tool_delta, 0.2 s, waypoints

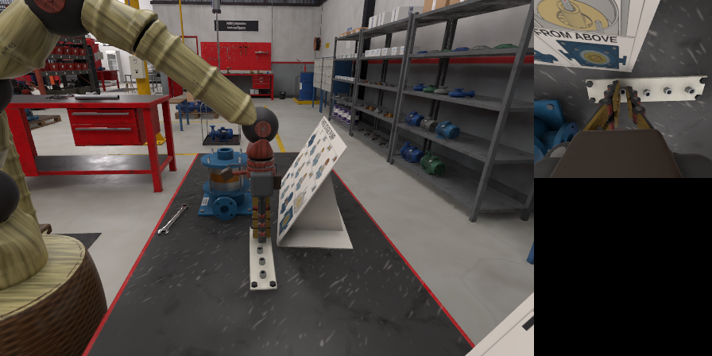R -11 406 656, 1 100 0, 7 0 -100, 11. Camera 435, 0 36 93, 100 -1 0

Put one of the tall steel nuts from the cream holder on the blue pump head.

R491490440500500488498
